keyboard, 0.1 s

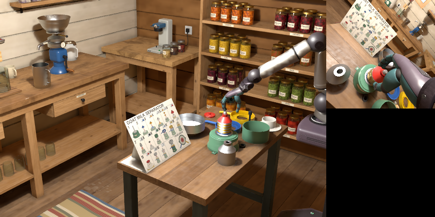R 380 909 2128, 0 100 1, -92 0 39, 54, tips 14 12 124, 24 81 125, 7 81 125, -10 41 66, -21 39 59. Base. Camera 1178, 0 39 92, 100 0 0

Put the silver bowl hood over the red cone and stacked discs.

> a6 f7 s24 q3
